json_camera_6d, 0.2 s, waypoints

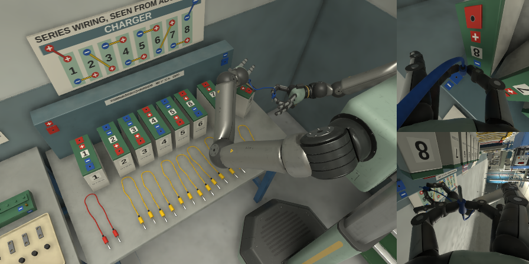R 339 -159 1307, -98 16 -14, 21 81 -55, 9, tips 0 -16 128, 23 78 145, 0 11 130, -23 78 145. L 183 -257 1345, 11 -18 98, -65 73 21, 10, tips 0 15 144, 23 -83 144, 0 -12 146, -23 -83 144. Base. Camera 1918, 2 -57 -82
{"right": {"position": [0.339, -0.159, 1.307], "rotation": [-0.020, 0.566, 0.824, 0.213, 0.808, -0.549], "gripper": 0.009, "thumb": [0.000, -0.016, 0.128], "index": [0.023, 0.078, 0.145], "middle": [0.000, 0.011, 0.130], "ring": [-0.023, 0.078, 0.145]}, "left": {"position": [0.183, -0.257, 1.345], "rotation": [0.749, 0.661, 0.041, -0.653, 0.727, 0.210], "gripper": 0.010, "thumb": [0.000, 0.015, 0.144], "index": [0.023, -0.083, 0.144], "middle": [0.000, -0.012, 0.146], "ring": [-0.023, -0.083, 0.144]}, "base": [0.000, 0.000, 0.000]}

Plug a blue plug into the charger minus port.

{"right": {"position": [0.339, -0.160, 1.307], "rotation": [-0.020, 0.566, 0.824, 0.213, 0.808, -0.549], "gripper": 0.000, "thumb": [0.000, -0.008, 0.124], "index": [0.023, 0.078, 0.145], "middle": [0.000, -0.004, 0.121], "ring": [-0.023, 0.078, 0.145]}, "left": {"position": [0.169, -0.285, 1.376], "rotation": [0.560, 0.825, 0.072, -0.822, 0.542, 0.175], "gripper": 0.000, "thumb": [0.000, -0.003, 0.135], "index": [0.023, -0.088, 0.140], "middle": [0.000, 0.016, 0.131], "ring": [-0.023, -0.088, 0.140]}, "base": [0.000, -0.001, 0.000]}
